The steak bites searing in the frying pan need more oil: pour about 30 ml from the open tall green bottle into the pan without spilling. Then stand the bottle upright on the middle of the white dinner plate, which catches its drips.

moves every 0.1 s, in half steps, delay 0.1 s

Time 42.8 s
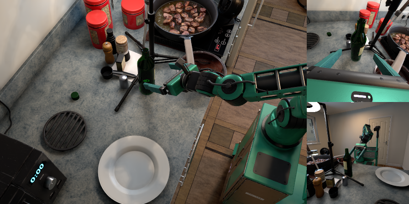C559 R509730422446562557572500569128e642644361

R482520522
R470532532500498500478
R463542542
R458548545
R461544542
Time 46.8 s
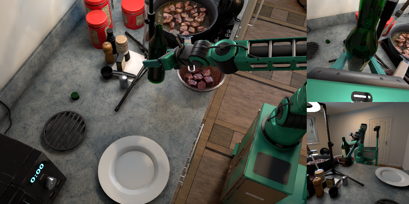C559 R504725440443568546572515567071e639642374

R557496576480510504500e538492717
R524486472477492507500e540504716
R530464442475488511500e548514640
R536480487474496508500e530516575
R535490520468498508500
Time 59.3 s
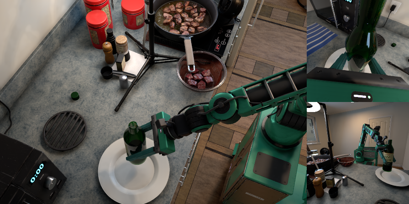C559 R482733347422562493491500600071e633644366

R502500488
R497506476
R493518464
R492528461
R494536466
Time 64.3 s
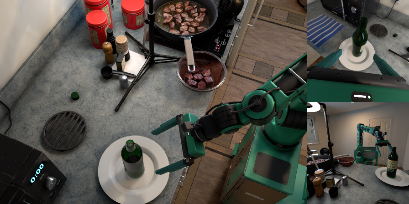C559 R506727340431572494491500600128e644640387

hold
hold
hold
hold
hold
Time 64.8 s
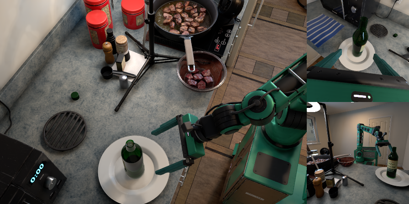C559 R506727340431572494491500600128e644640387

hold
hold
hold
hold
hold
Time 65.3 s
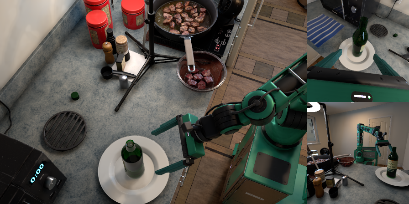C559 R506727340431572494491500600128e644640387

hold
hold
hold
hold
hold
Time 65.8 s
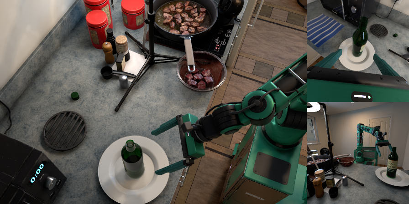C559 R506727340431572494491500600128e644640387

done
